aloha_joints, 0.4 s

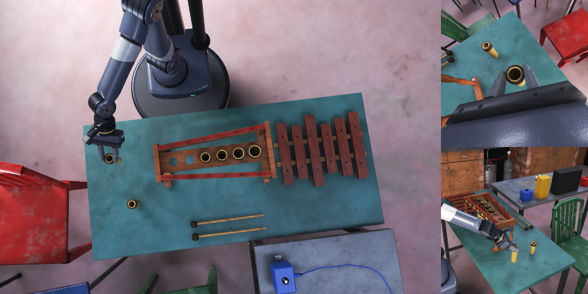R joints 38 4 106 34 30 -46, 452 -229 151, 70 -20 -68, -27 -96 0, 38. Torso joints 286. Base. Camera 587 160 1306, -11 2 -99, 13 99 0
[0.666, 0.064, 1.853, 0.587, 0.522, -0.797, 0.35, 0.286, 0.000, 0.000, 0.000]

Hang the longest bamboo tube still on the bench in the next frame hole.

[0.527, -0.065, 1.707, 0.345, 0.739, -0.485, 0.26, 0.286, 0.000, 0.000, 0.001]
